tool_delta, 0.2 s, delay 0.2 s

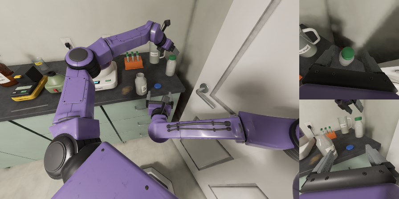R 51 382 360, 8 14 99, 100 0 -8, 94. L 141 290 662, 62 63 48, 61 0 -79, 80. Camera 1357, 0 76 65, 100 0 0

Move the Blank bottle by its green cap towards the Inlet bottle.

R500500501 L481500539500500500500
